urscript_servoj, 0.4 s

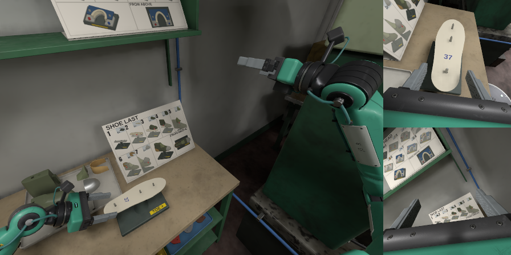R joints 36 56 4 136 -121 63 49, 538 -303 566, 91 40 -7, 34 -86 -39, 110. L joints 12 55 -29 119 -93 49 -41, 493 188 135, 28 -78 -56, -94 -35 1, 77. Torso joints 722. Base. Head -14 37. Camera 138 -22 706, 77 -20 -61, -25 -97 0
servoj([0.6367, 0.9819, 0.0684, 2.3683, -2.1131, 1.1060, 0.8617]) # right
rq_move(0) # right
servoj([0.2031, 0.9584, -0.4985, 2.0699, -1.6189, 0.8482, -0.7197]) # left
rq_move(77) # left
set_torso([0.722])
set_base([0.000, 0.000, 0.0000])
set_head([-0.2494, 0.6514])

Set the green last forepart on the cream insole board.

servoj([0.6375, 0.9817, 0.0674, 2.3680, -2.1134, 1.1061, 0.8618]) # right
servoj([0.1664, 1.0993, -0.3754, 2.1242, -1.4506, 0.8687, -0.7487]) # left
set_base([0.000, 0.000, -0.0002])
